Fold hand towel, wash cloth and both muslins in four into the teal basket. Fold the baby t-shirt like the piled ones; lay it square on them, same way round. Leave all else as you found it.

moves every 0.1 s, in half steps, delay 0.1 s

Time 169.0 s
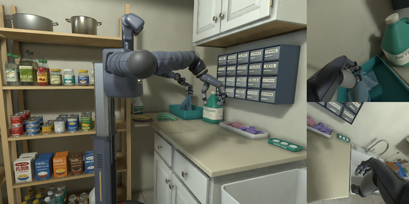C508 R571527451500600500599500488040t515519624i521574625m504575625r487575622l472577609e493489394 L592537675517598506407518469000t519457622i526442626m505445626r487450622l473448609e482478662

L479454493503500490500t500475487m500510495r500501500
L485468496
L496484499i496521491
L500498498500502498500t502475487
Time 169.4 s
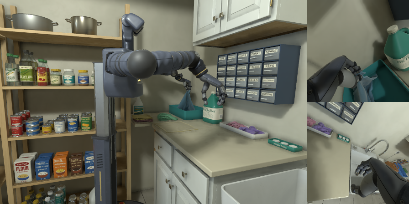C508 R571527451500600500599500488040t515519624i521574625m504575625r487575622l472577609e493489394 L588527674524597508408525470000t517456622i523441626m504445626r487451622l473449609e474475661

hold
L500500500500500500500
hold
hold
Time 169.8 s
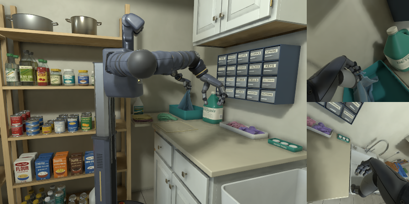C508 R571527451500600500599500488040t515519624i521574625m504575625r487575622l472577609e493489394 L588527674525597508408526470000t518456622i525442626m504445626r487451622l473449609e474475661

hold
R500498500 L500498500
R500488500e500488500 L500488500e500488500
R500472500e500472500 L500470500e500472500
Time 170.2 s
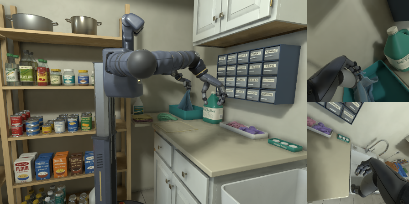C508 R571526451500600500599500488040t515519624i521574625m504575625r487575622l472577609e493489394 L588527674524597508408526470000t518456622i525442626m504445626r487451622l473449609e474475661

R500456500e500458500 L498456500e500460500
R498446498e502452500 L498446500e498456500
R498452498e500458500 L498452500e500460500
R500458500e500462500 L500458498e500460500
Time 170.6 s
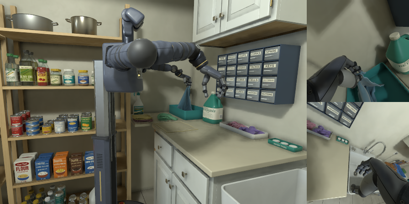C508 R571516451500600500599500488040t515519624i521574625m504575625r487575622l472577609e493481394 L588517674525597508408526470000t518456622i525442626m504445626r487451622l473449609e474468661

R502458500e500458500 L502458498e500458500
R502458500e500456500 L500458500e500456500
R500460500e500458500 L500460500e500456500
R498468500e498462500 L498466500e502458500
